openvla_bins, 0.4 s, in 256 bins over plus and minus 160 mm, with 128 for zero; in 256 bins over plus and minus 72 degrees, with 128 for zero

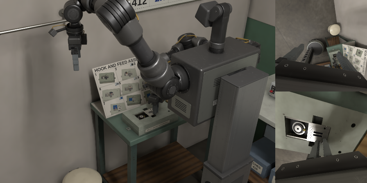R 102 112 1959, -2 86 52, 48 -44 75, 14. L -247 -125 1405, -2 86 51, -9 -51 85, 110. Base. Camera 1169, 2 -86 -52

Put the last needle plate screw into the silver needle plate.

129 116 121 128 127 128 32 128 128 128 128 128 128 255 128 128 128
